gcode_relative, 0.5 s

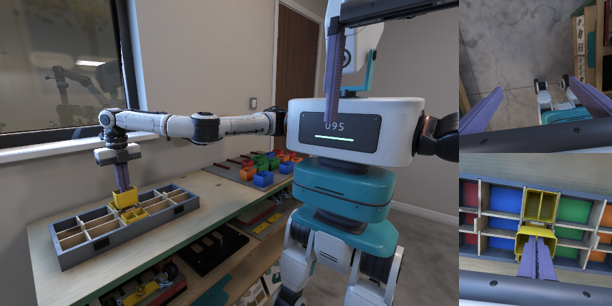R 525 -542 122, 0 0 -100, -100 0 0, 2. L 414 150 413, 0 0 -100, 0 -100 0, 128. Base. Camera 753 197 443, -69 -68 -26, -70 72 -2

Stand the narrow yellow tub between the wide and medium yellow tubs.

T1 G91 G1 X-0.8 Y-1.5 Z-12.9 A-0.3 B-0.5 C0.0 S0.0
